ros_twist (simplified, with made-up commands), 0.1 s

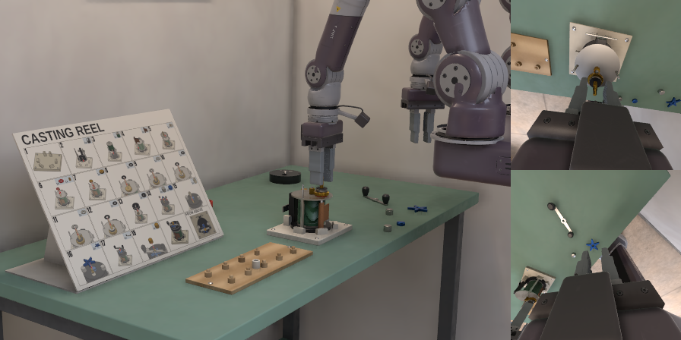R 325 -241 1022, -1 1 -100, -71 -71 0, 23. L 395 131 977, -1 0 -100, -1 -100 0, 32. Base. Camera -420 1584 1348, 55 -81 -21, -83 -56 1

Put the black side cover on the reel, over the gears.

right_twist: {linear: {x: 0.000, y: 0.000, z: 0.000}, angular: {x: 0.00, y: 0.00, z: 0.00}}
right_gripper: {position: 0.023}
left_twist: {linear: {x: -0.002, y: 0.000, z: 0.105}, angular: {x: 0.00, y: 0.00, z: 0.00}}
left_gripper: {position: 0.032}
cmd_vel: {linear: {x: 0.000, y: 0.000}, angular: {z: 0.00}}
